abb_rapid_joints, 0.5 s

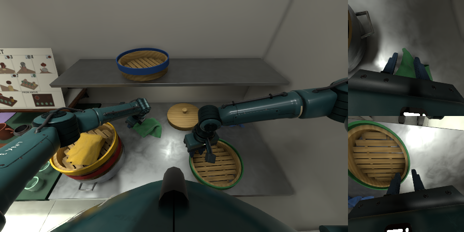R joints 88 33 -111 117 78 -68 68, 365 -90 137, 2 5 -100, -31 95 4, 30. L joints 67 19 -95 57 45 -79 -66, 599 241 51, 25 48 -84, 89 -46 1, 43. Torso joints 484. Base. Head 0 46. Camera 110 0 613, 70 0 -72, 0 -100 0
T_ROB_R: MoveAbsJ [88.3,32.9,-110.8,116.5,77.5,-68.3,68.0], vmax, fine, tool0;
T_ROB_R: g_MoveTo 29.8;
T_ROB_L: MoveAbsJ [67.0,18.8,-94.5,57.0,45.0,-79.0,-66.3], vmax, fine, tool0;
T_ROB_L: g_MoveTo 43.5;
Set_torso [483.8];
Set_base [0.0,0.0,0.0];
Set_head [-0.1,45.8];

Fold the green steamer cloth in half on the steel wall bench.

T_ROB_R: MoveAbsJ [91.8,40.5,-109.0,122.3,80.7,-65.0,48.1], vmax, fine, tool0;
T_ROB_R: g_MoveTo 26.8;
T_ROB_L: MoveAbsJ [66.4,18.6,-94.4,54.4,45.0,-77.0,-67.7], vmax, fine, tool0;
Set_torso [482.0];
Set_base [0.1,0.0,0.0];
Set_head [0.1,45.7];
